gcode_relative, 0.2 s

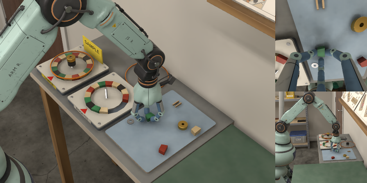R 481 -57 27, 0 0 -100, -57 -82 0, 23, tips 0 -20 146, 17 10 146, -16 9 146. Base. Camera -82 -757 1002, 43 58 -69, 80 -60 -1

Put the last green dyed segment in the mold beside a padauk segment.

G91 G1 X0.0 Y0.0 Z0.0 A0.0 B0.0 C0.0 S3.9
M100 (thumb) 0.0 3.3 -0.9
M100 (index) -4.0 -2.5 -1.8
M100 (middle) 3.8 -2.6 -1.4
